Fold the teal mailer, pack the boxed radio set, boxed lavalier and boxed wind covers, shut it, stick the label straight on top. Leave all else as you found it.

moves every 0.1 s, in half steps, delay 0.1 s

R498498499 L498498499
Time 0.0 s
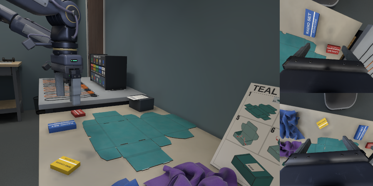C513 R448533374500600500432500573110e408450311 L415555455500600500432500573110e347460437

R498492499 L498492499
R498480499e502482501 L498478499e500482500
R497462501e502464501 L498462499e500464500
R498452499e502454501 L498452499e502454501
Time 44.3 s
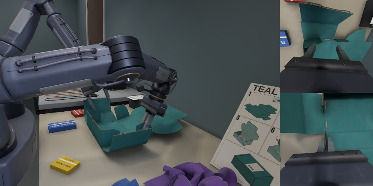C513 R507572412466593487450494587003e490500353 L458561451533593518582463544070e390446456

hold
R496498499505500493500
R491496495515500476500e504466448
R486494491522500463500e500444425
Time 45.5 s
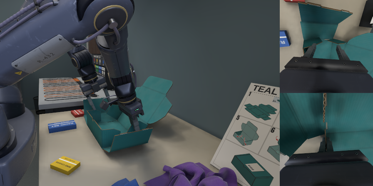C513 R500571408530593522448497585002e482475330 L458561451533593518582463544070e390446456

R484506490522498457500e506508502
R486506493522498457500
R486508493523498455500
R489506496519498464500 L497508501498500506492
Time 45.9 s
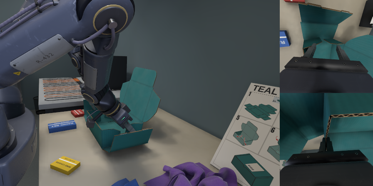C513 R497573406556575536447499584002e482475330 L458561451533593518582463544070e390446456

R492500499512500479500 L497514501492500516500
L497518501484498526500
L497518501483498530500
R499498502 L500518500483500530500
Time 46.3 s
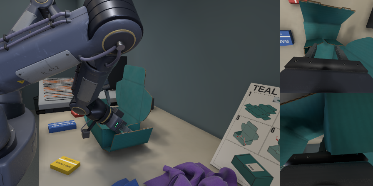C513 R495573406565564541447500585002e487484331 L458563451519598511586478547062e392449460

L501516498483500528500
R499498502500498500533 L501514498485500524500
hold
R498498499
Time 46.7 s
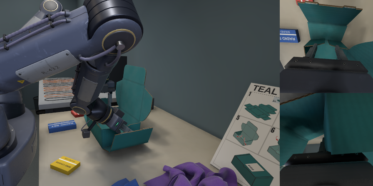C513 R495573406564565541446500584002e487483331 L458564451500600501588500548061e398456466

hold
hold
hold
R491484495496502505500 L496508499497500501487
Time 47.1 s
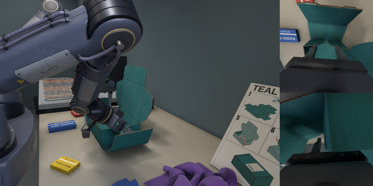C513 R495573406564565541446500584035e487483331 L458564451501600501588499548062e399457466

R476454483486508520500
R467430475479510533465
R474428473479508539500e424394457
R486434474480506542500e434424448
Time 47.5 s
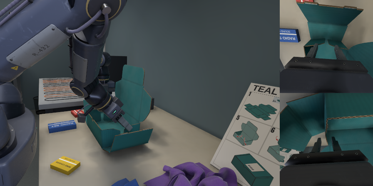C513 R491564402555578531450501587035e479470328 L458565451500600500588500548050e398457467

R500440472482504544500e453456447
R510444474482500544500e475484452
R517448470484498545500e494504457
R521456459487498542500e503516456
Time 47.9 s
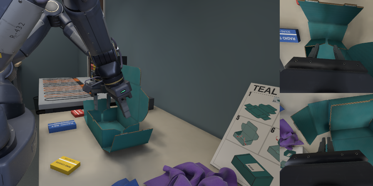C513 R492551396528594519452497588000e468459318 L458565451500600500588500548049e399457467

R529466443493498536500e501518449
R538482425502498524500e489514436
R544502414510498514500e481512429
R543524418512500509500e486520433
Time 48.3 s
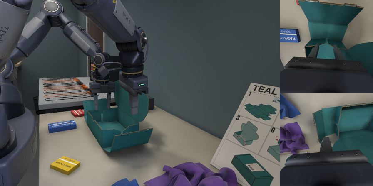C513 R499546383506598517453488587000e467462307 L458565451500600500588500548049e399457467

R534546436512500507500e501532445
R522574457514500507500e518550456
R512582473512500507500e525554467
R504554489508500503500
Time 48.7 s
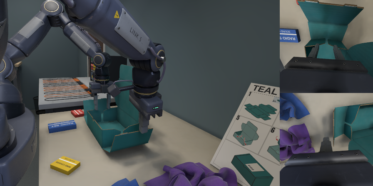C513 R506557371501596527454476585000e467468295 L458565451500600500588500548049e399457467

R499516497
R497500501
hold
R495502509502500501515
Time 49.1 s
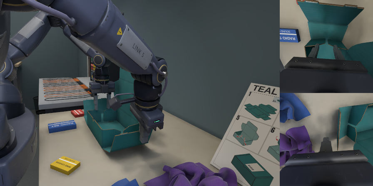C513 R506562370500596529454474585000e469473292 L458565451500600500588500548049e399457467

R486512531507498505500
R476516553514498509532
R469498561516500510500
R466476558518500509529
